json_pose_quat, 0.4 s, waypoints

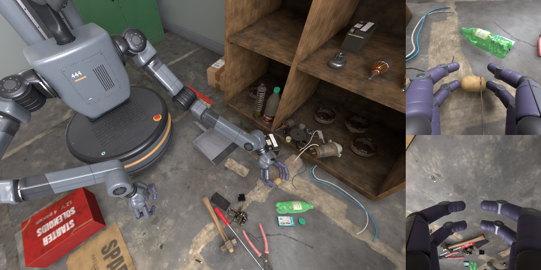R 505 -134 120, 11 13 -99, -75 67 0, 26, tips 22 -23 156, 22 23 156, -22 23 156, -22 -23 156. L 851 430 43, 76 -11 -64, -14 -99 0, 57, tips 22 38 176, 22 -39 176, -22 -39 176, -22 39 176. Camera 932 -77 1019, -49 36 -80, 67 73 -9
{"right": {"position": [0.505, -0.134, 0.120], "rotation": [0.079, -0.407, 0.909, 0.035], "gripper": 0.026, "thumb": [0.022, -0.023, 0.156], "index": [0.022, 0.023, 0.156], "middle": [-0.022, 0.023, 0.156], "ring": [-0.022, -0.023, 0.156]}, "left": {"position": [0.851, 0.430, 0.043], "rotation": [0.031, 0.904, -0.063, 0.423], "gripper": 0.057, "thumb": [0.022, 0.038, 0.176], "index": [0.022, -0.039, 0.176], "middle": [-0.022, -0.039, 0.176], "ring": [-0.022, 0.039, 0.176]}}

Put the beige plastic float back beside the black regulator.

{"right": {"position": [0.504, -0.134, 0.120], "gripper": 0.027, "thumb": [0.022, -0.022, 0.155], "index": [0.022, 0.023, 0.155], "ring": [-0.022, -0.023, 0.155]}, "left": {"position": [0.852, 0.429, 0.042], "rotation": [0.030, 0.905, -0.061, 0.419], "gripper": 0.008, "thumb": [0.022, 0.013, 0.168], "index": [0.022, -0.002, 0.164], "middle": [-0.022, -0.001, 0.163], "ring": [-0.022, 0.002, 0.164]}}
